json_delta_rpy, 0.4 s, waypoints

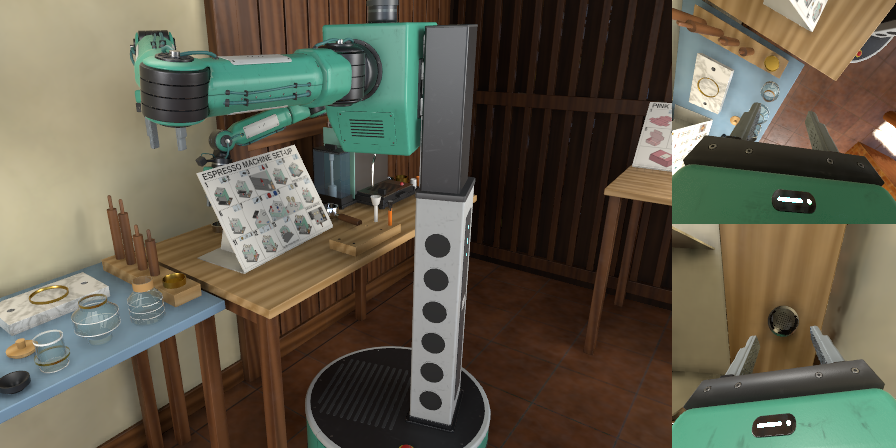R 632 -70 88, 1 21 -98, 100 0 1, 73. L 454 361 388, 1 0 -100, -100 -1 -1, 64. Base. Camera -339 1318 628, 35 -87 -35, -93 -37 -2

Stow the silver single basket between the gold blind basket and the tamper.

{"right": {"position": {"x": -0.8, "y": 16.3, "z": -61.3}, "rotation": {"roll": 0.3, "pitch": 0.5, "yaw": 0.0}}, "left": {"position": {"x": 0.2, "y": 0.2, "z": -0.2}, "rotation": {"roll": 0.1, "pitch": 0.0, "yaw": 0.0}}}
